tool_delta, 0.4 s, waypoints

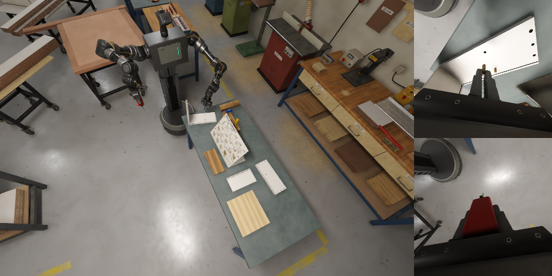R -497 1079 914, 1 100 1, 33 1 -94, 42. L 28 1471 1134, -19 94 -28, 83 0 -56, 6. Base. Camera 1575, 3 88 48, 100 -4 0

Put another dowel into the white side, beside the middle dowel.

R501499498500500500490 L512497541500499501494
